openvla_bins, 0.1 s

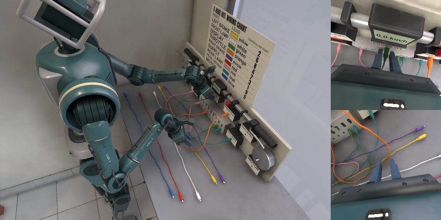R 109 144 1005, 56 54 63, 12 70 -71, 23. L 231 -70 1120, 53 43 73, 36 66 -66, 20. Base. Camera 908, 0 -71 -70

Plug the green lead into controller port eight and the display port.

128 128 128 128 128 128 54 128 128 128 128 128 128 62 128 128 128
